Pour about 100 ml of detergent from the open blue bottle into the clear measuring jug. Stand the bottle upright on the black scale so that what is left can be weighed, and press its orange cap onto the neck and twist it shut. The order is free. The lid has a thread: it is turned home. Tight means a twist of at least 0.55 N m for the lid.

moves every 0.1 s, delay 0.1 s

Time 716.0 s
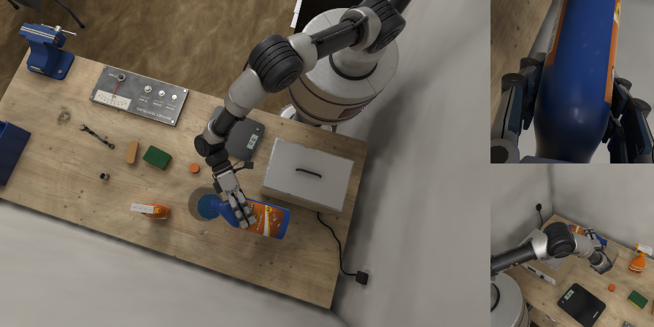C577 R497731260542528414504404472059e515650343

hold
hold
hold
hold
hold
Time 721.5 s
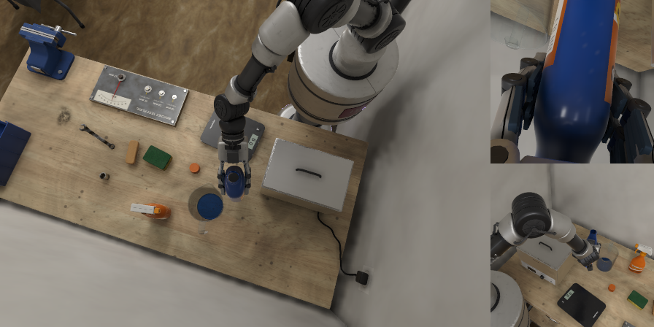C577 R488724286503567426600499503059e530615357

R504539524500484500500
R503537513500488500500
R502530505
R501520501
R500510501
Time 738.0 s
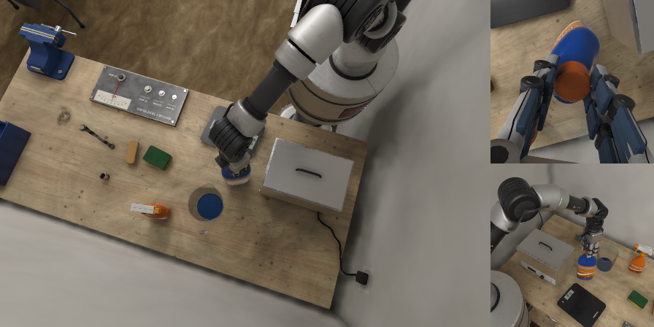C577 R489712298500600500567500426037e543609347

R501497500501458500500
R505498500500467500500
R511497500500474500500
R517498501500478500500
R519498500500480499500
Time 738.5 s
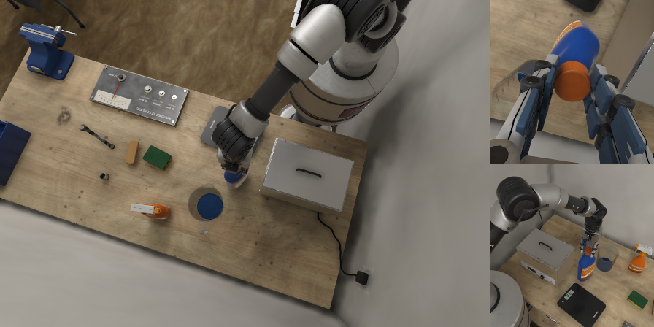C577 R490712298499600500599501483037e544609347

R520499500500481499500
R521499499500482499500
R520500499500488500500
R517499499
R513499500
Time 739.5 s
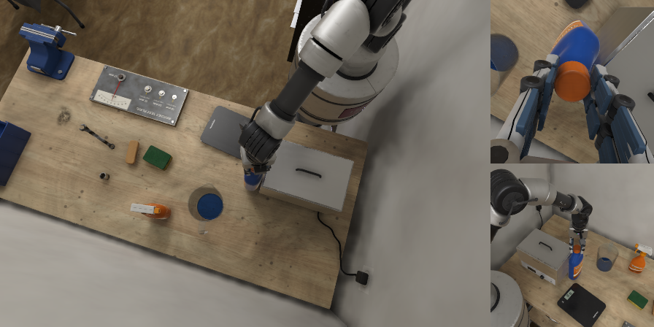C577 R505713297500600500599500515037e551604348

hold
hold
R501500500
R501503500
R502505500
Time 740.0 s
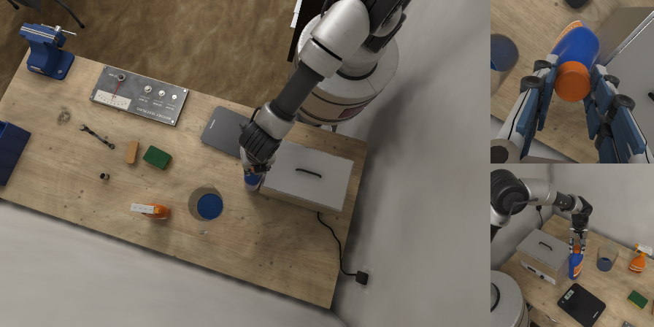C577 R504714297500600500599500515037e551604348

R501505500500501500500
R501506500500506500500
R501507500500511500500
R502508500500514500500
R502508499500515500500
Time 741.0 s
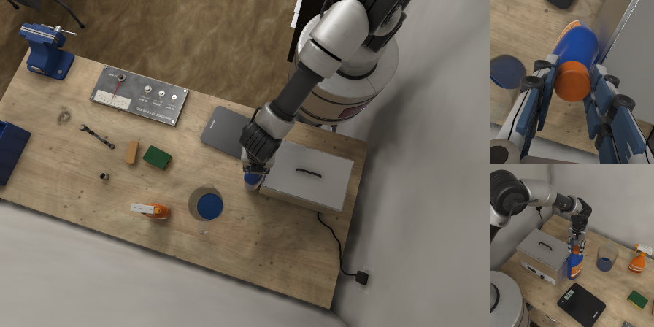C577 R505715298500600500599500484037e551605347

R503508498500509500500
R503508498500507500500
R503508497500507500500
R504509497500507500500
R504509497500507500500
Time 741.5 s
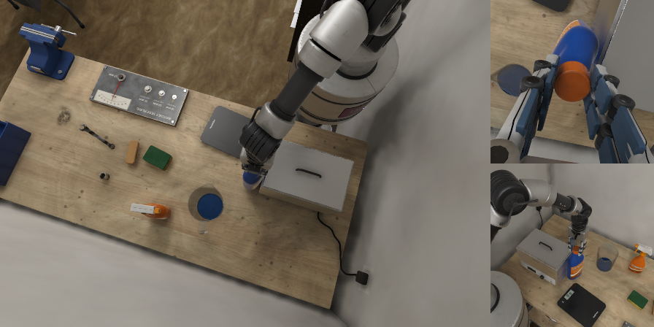C577 R505715298500600500596500471037e551605347

R504509497500507500500
R504509497500507500500
R504509497500506499500
R504509497500506499500
R504509497500506499500
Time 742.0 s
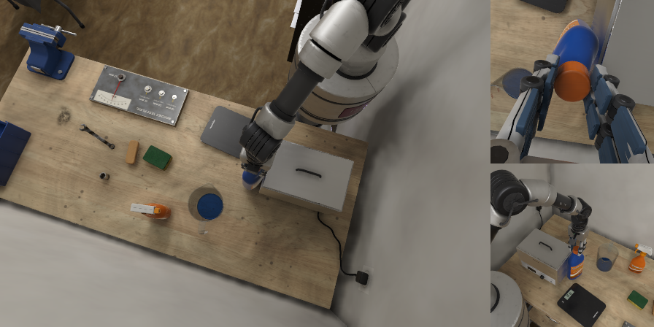C577 R504715298499600500593501464037e551605347

R505509497500507500500
R505508497500509499500
R505509497500510499500
R505509498500509499500
R505509498499507499500
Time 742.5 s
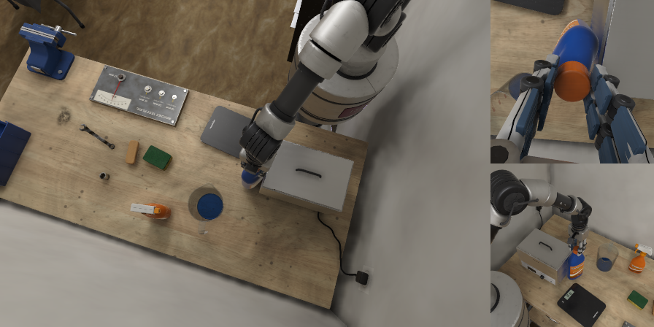C577 R504715298499600501589501455037e551605347

R505508497499506499500
R505509497499505499500
R505509497499505499500
R505509497499506499500
R505509497500508499500
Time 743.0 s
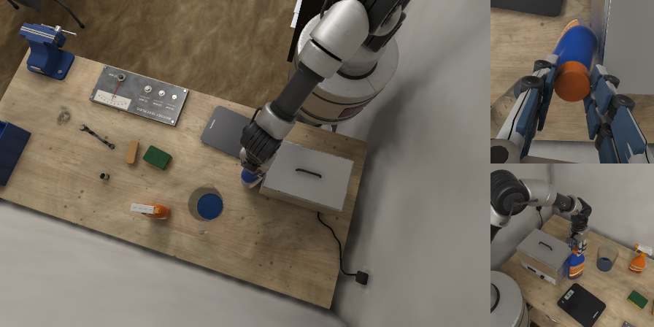C577 R504715298499600500586501449037e551605347

R505508497499510499500
R505509497499512498500
R500498498500499500500
R501498498501495500500
hold
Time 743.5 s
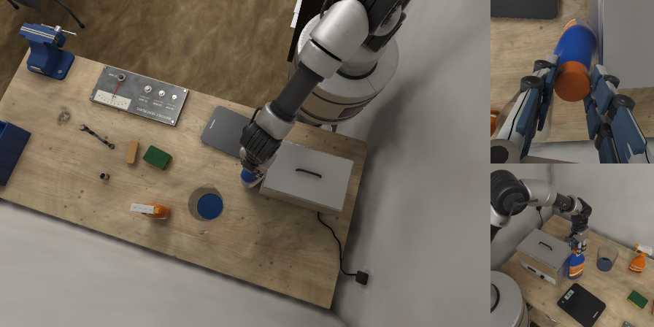C577 R504715298499600501581501442037e551605347

hold
hold
hold
R500490502
R499481506
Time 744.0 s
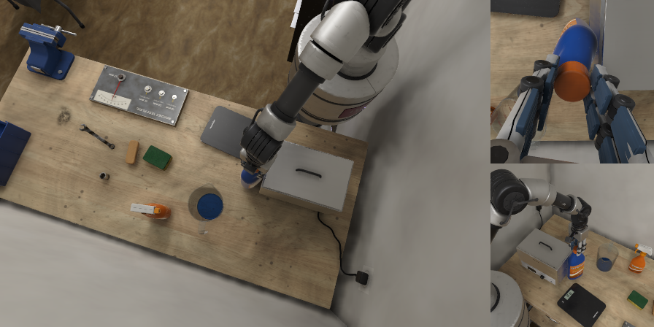C577 R504715297498600501583502444037e551604347

R495471515
R490469526
R484475536
R481484541
R479492541
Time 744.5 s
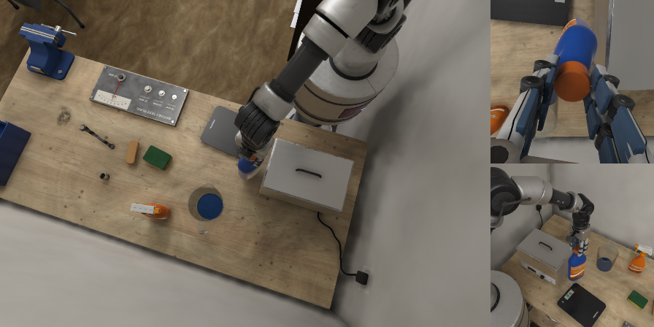C577 R501704307499600500583501444037e554599355

R477496541
R476500541
R476502541
R477503540
R479503540
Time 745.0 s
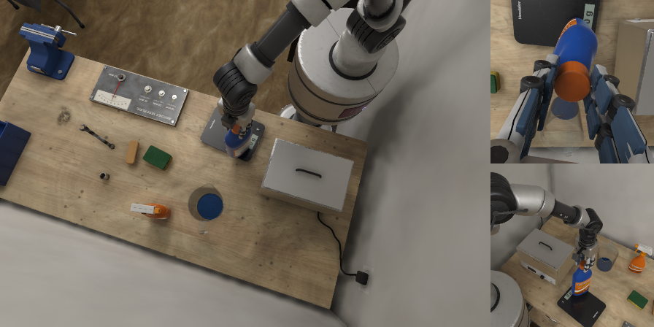C577 R490704327499600501583501444037e550597365

R482504536
R486504532
R491504521
R495504512
R499502505
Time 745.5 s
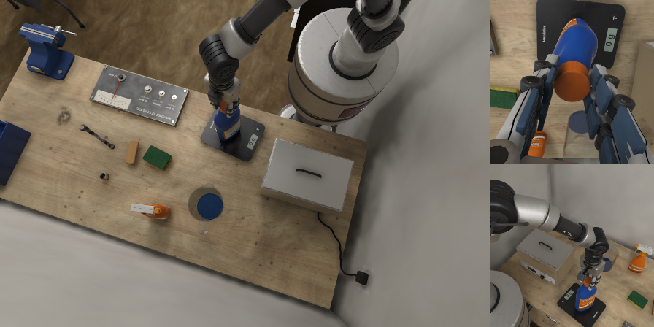C577 R481707344498600501583502444037e546598370

hold
R500497500
hold
hold
hold
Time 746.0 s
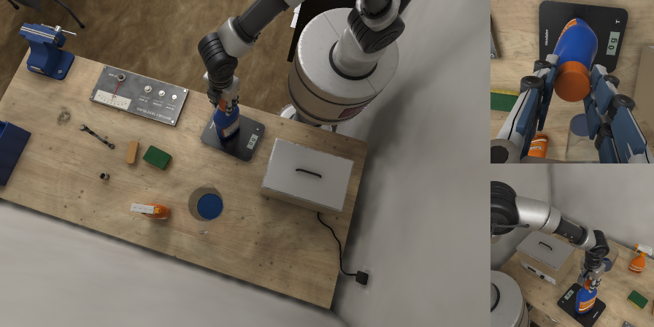C577 R481708346498600501583502444037e546598371

R501501500
R500504500
R500505499
R500506499500500500519
hold
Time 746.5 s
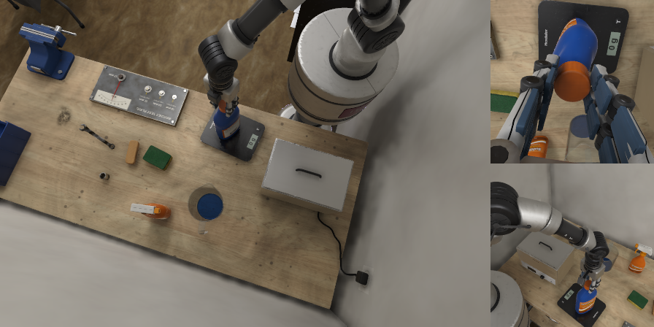C577 R481710345499600501583502444037e545599370

hold
hold
hold
R500501500
hold
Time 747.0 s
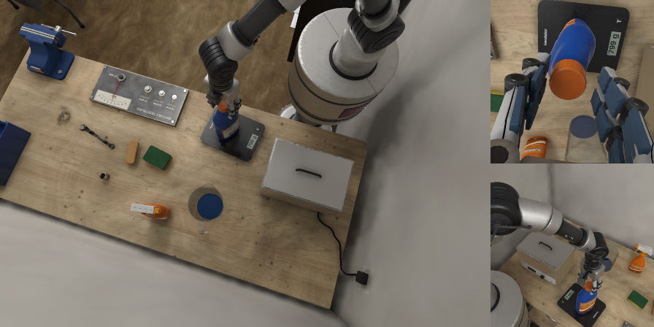C577 R481710345498600501583502444056e544599370

hold
hold
R500492500500500500505
R501482500500500500519
R504467502
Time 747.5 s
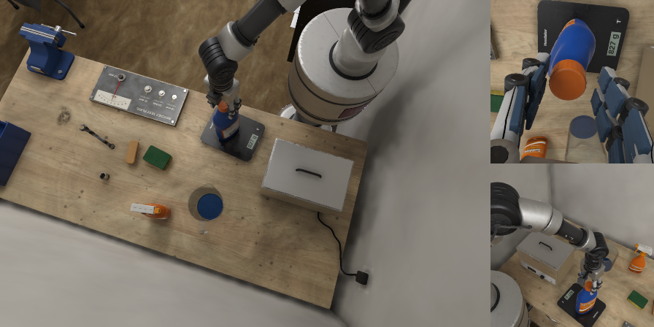C577 R481710345499600501583502444056e544599370

R508459503500500500531
R513458506
R517465507500500500521
R516476507
R513486505
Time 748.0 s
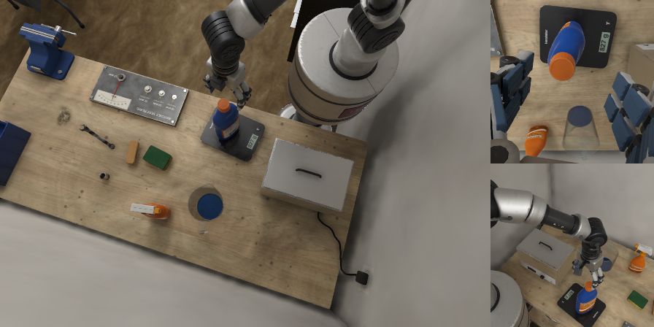C577 R486692347498600501583502444093e556593375

R506495503
R502499501
hold
hold
hold
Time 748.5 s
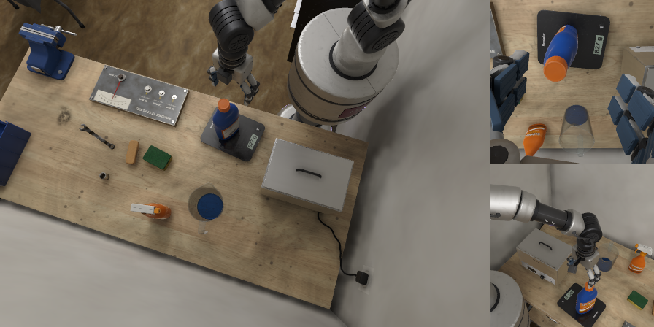C577 R489688348498600501583502444096e560591376

hold
hold
hold
hold
hold
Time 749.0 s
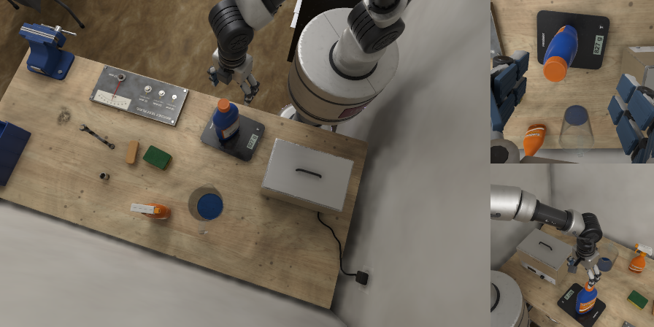C577 R489688348498600501583502444096e560591376

hold
hold
hold
hold
hold
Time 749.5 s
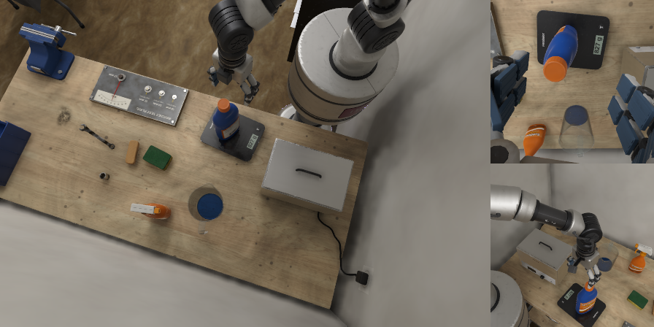C577 R489688348498600501583502444096e560591376

hold
hold
hold
hold
hold
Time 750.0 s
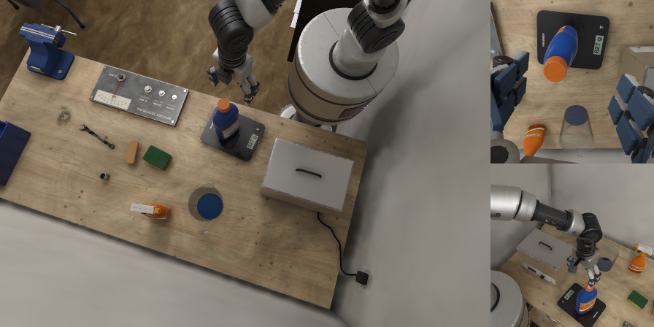C577 R489688348498600501583502444096e560591376

done
